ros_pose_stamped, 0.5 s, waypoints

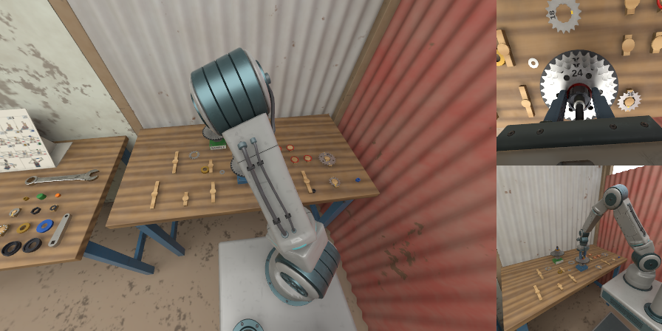R 490 93 122, 0 -1 -100, 2 -100 1, 40. Base. Head -7 52. Camera -2 141 730, 61 -7 -79, -12 -99 0
pose: {position: {x: 0.4902, y: 0.0928, z: 0.1219}, orientation: {x: 1.000, y: 0.007, z: -0.002, w: 0.004}}
gripper: {position: 0.0404}
base: {forward: 0.0000, left: 0.0000, turn_left: 0.000}
head: {pan: -0.119, tilt: 0.914}

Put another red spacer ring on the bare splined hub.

pose: {position: {x: 0.4903, y: 0.0930, z: 0.1217}, orientation: {x: 1.000, y: 0.008, z: -0.003, w: 0.004}}
gripper: {position: 0.0544}
